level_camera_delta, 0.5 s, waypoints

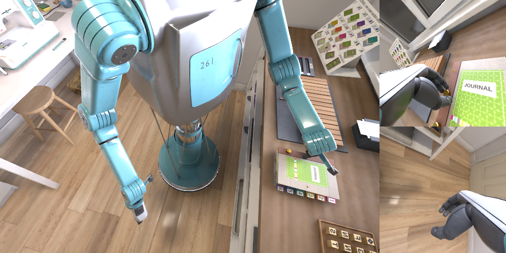R -240 845 122, -49 84 24, 40 46 -79, 40, tips 15 19 125, 21 74 125, 4 75 126. L 475 655 292, 0 100 0, -83 0 -56, 18, tips 15 -30 124, 24 -63 125, 6 -64 125. Base. Camera 1464, 0 84 55, 100 0 0

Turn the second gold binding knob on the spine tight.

R500500500500500500501t500499500i500500501m500500500 L500499499500497500491t500495500i500504500m500504500 B500500500
